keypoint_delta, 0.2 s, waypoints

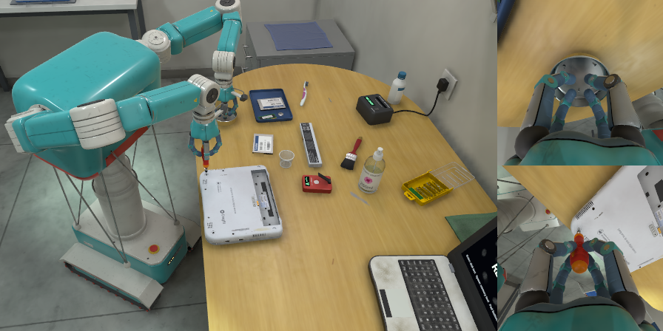R -103 797 876, 0 100 -1, 18 -1 -98, 17, tips 0 -16 121, 14 0 122, 0 14 122, -16 0 122. L -64 899 1207, 0 100 0, 16 0 -99, 22, tips 0 18 123, 18 0 123, 0 -18 123, -18 0 123. Base. Camera 1674, 2 69 72, 100 -3 0

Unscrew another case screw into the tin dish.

R500504500506500485493500514t500530477i461507464m504460462r539508466 L500500500501501496499501505t500501500i500500500m500500500r500500500 B500500500
